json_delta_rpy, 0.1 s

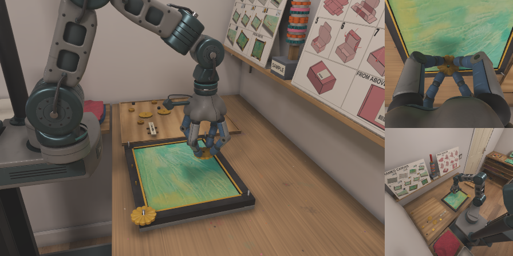R 461 -141 107, 0 0 -100, 71 71 0, 36, tips 0 -29 156, 28 0 156, 0 27 156, -28 0 156. Base. Camera 256 -844 520, 21 87 -44, 97 -23 1

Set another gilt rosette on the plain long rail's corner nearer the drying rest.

{"arm": {"position": {"x": 11.2, "y": -20.5, "z": 0.8}, "grip": 0.14}}
